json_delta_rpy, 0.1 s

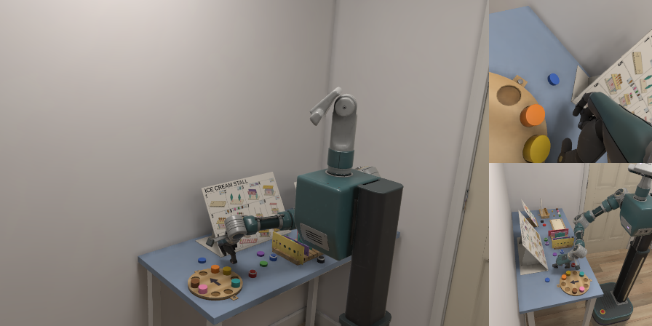R 524 26 39, -4 -25 -97, 98 -19 1, 27, tips 16 18 107, 16 76 107, 6 44 69, -10 41 61, -22 40 55. Base. Camera -730 1030 910, 73 -62 -28, -64 -77 4

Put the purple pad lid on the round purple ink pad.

{"arm": {"position": {"x": 0.8, "y": -22.7, "z": 1.1}, "rotation": {"roll": 0.7, "pitch": -0.1, "yaw": -2.7}, "ring": {"ring_x": -1.0, "ring_y": 1.4, "ring_z": 3.2}}}
